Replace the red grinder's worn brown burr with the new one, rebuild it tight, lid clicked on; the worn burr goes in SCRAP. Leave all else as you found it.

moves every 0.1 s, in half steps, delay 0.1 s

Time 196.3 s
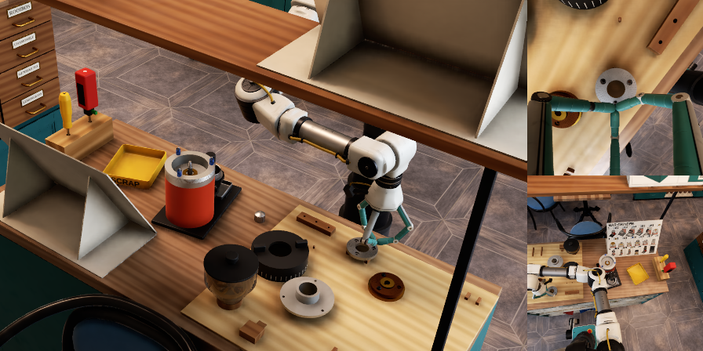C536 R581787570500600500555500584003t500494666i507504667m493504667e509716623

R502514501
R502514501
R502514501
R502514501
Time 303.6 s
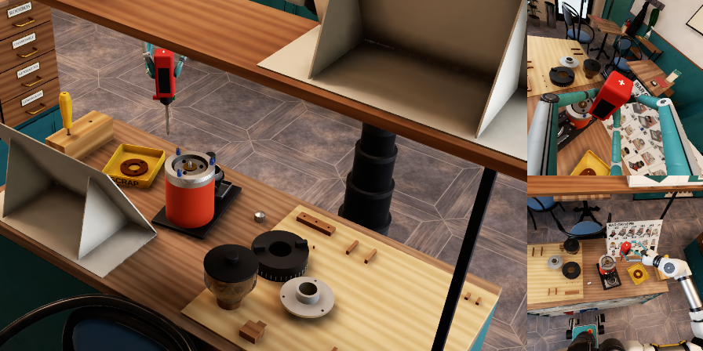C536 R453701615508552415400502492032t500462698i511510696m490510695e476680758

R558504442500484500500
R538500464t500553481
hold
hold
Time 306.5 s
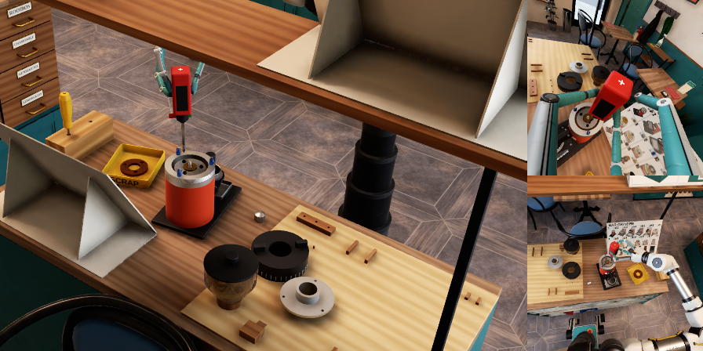C536 R461706606516552416401502483032t500462698i511510696m490510695e473679753

R504510500
R504512500
R504512502
R504510502
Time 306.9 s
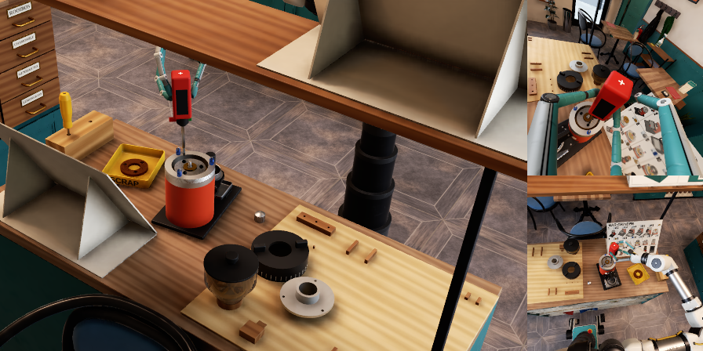C536 R461708606516552416401502483032t500462698i511510696m490510695e473679753

R504508502
R504508500t500554480i488467489m515467487
R504510500
R504510502
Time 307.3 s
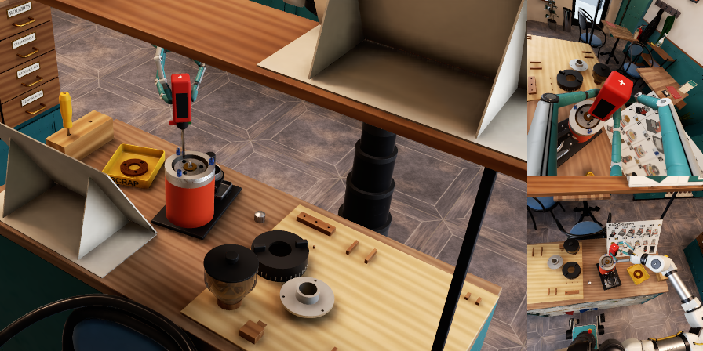C536 R460710606516552416401502483032t500462698i511510696m490510696e473679753

R506512502
R504510502
R504496502
Ri486468487
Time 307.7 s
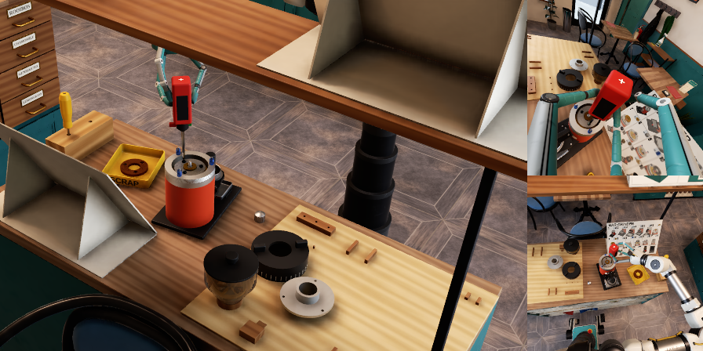C536 R461711606516551416401502483032t500461698i512510696m491509696e473679753

hold
hold
hold
hold
R504484500
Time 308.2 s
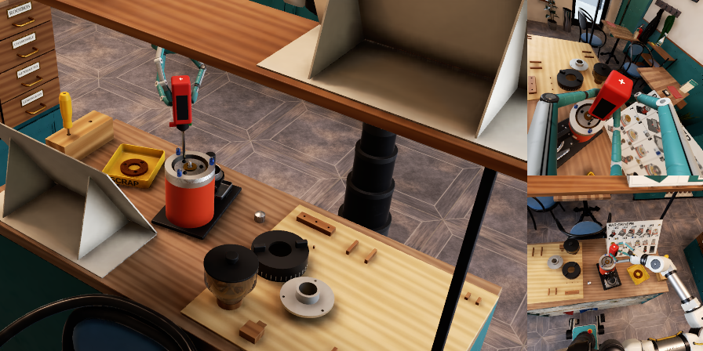C536 R460711606516552416401503483032t500461698i512510696m491509696e473679753

R506474500
R506466500
R506466500
R504474502
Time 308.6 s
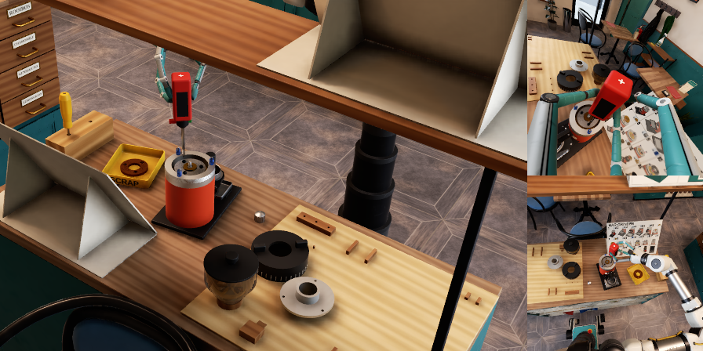C536 R461708606516552416401502483032t500461698i512510696m491509696e473679753

hold
R504490502
hold
hold
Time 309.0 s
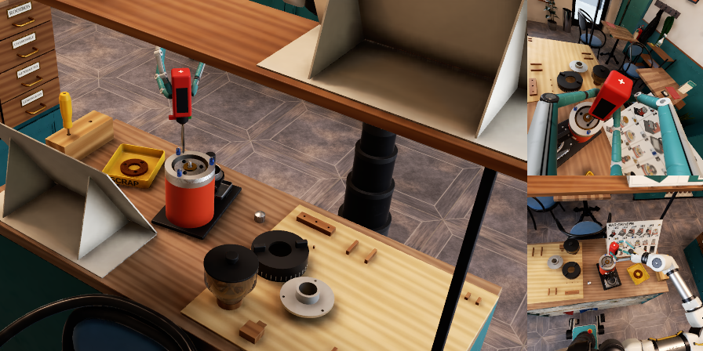C536 R460706606516552416401502483032t500461698i512510696m491509696e473679753

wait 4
R504496500
R508496497
R508500497
R508502497
R505506498
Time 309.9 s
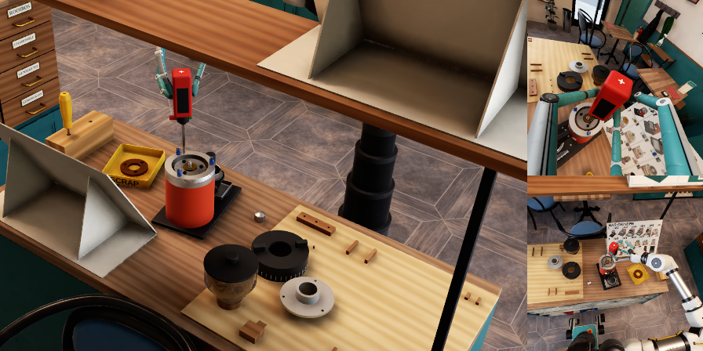C536 R461707606516552416401502483032t500461698i512510696m491509696e472679752

R504508500
R504508502
R504510502
R504510502i485468487m513467487
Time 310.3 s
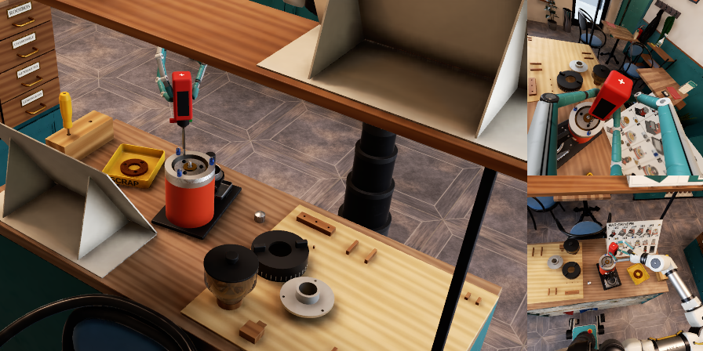C536 R461709605516552416401502483032t500461698i512510696m491509696e472679752

R504510502
R504510500
R504510500
R504510500
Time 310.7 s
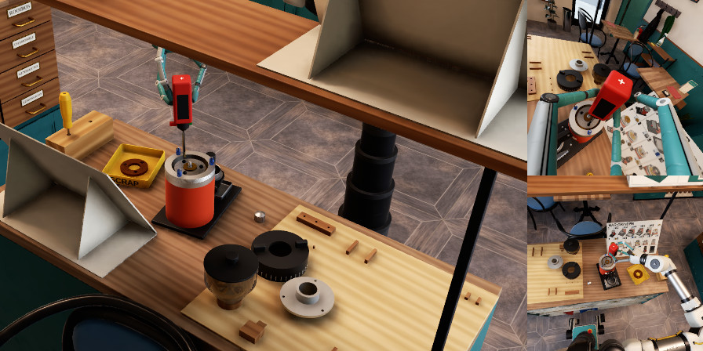C536 R461711605516552416401502483032t500461698i512510696m490509696e473679753

R504510502
R504508502
R504496502
hold
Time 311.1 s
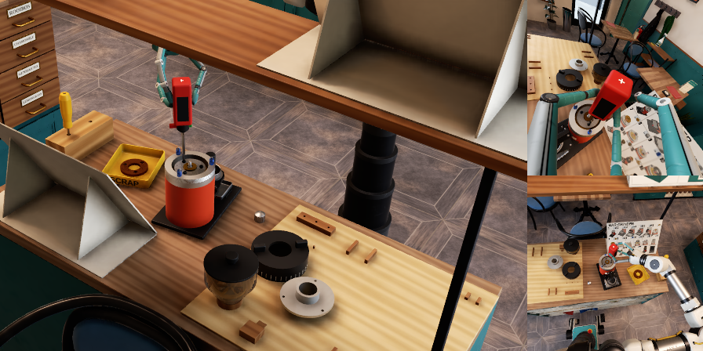C536 R461712605516551416401502483032t500461698i512510696m491509696e473679753

R504494500
hold
hold
hold
hold
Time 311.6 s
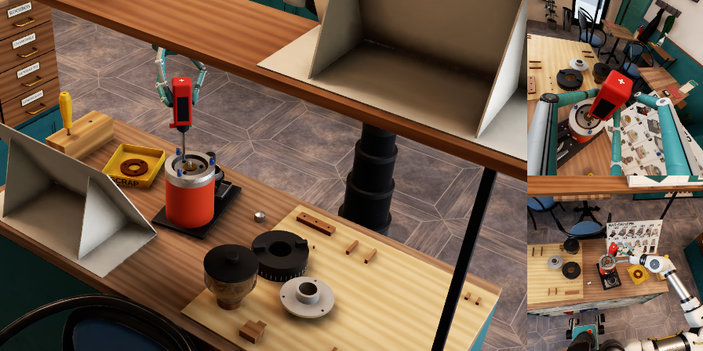C536 R461712605516552416401502483032t500461698i512510696m491509696e473679753

R504500502
R504504502
R504508502
R506510500
hold
R504510500
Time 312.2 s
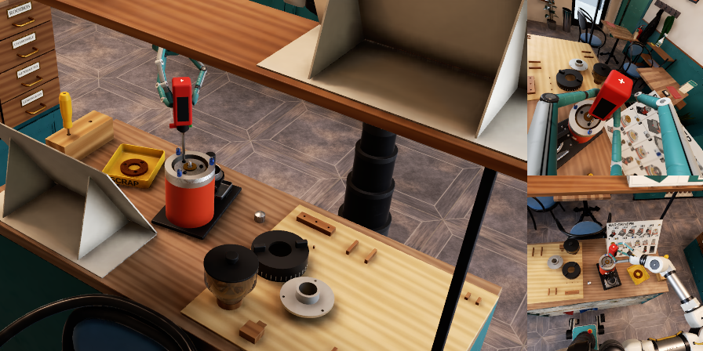C536 R461712605516551415401502483032t500461698i513509696m491509696e473679753

hold
Ri483468486m511468488
R504510502
hold
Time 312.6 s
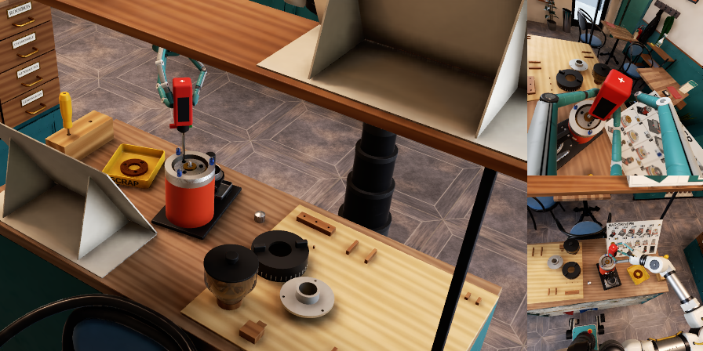C536 R461712605516551415401503483032t500461698i513509697m492509696e473679753

hold
R504510500
hold
R504510500
